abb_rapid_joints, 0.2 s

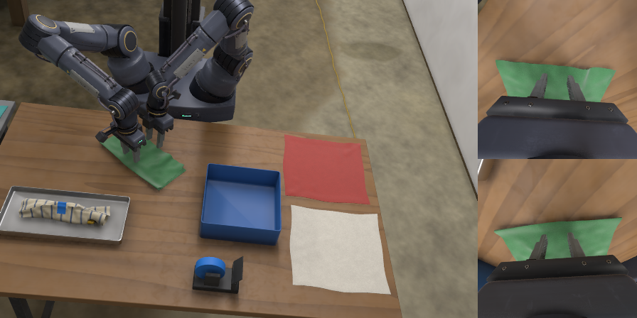R joints 21 52 54 102 -58 71 -81, 439 -92 47, -7 6 -100, -64 -77 0, 40. L joints -33 40 6 112 -31 41 24, 364 -29 46, 7 -5 -100, 64 77 0, 40. Torso joints 414. Base. Camera 1541 139 1248, -68 7 -73, -3 99 12
T_ROB_R: MoveAbsJ [21.3,51.9,54.3,102.3,-58.4,70.6,-80.8], vmax, fine, tool0;
T_ROB_R: g_MoveTo 40.4;
T_ROB_L: MoveAbsJ [-33.3,40.2,6.4,111.6,-31.5,40.5,24.1], vmax, fine, tool0;
T_ROB_L: g_MoveTo 39.9;
Set_torso [414.4];
Set_base [0.0,0.0,0.0];

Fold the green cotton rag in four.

T_ROB_R: MoveAbsJ [21.4,53.8,52.6,102.4,-60.4,68.9,-81.1], vmax, fine, tool0;
T_ROB_L: MoveAbsJ [-33.6,42.7,5.0,111.8,-32.7,37.7,25.6], vmax, fine, tool0;
